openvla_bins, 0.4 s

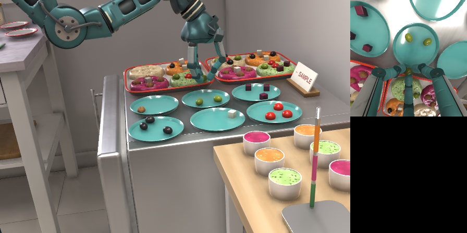R 72 -106 1040, 8 91 41, -99 4 12, 16, tips 0 -16 152, 14 8 152, -14 8 152. Base. Camera 1235, -8 -91 -41

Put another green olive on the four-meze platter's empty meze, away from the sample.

75 106 174 128 127 127 1 128 128 128 128 128 128 128 128 128 128 128 128
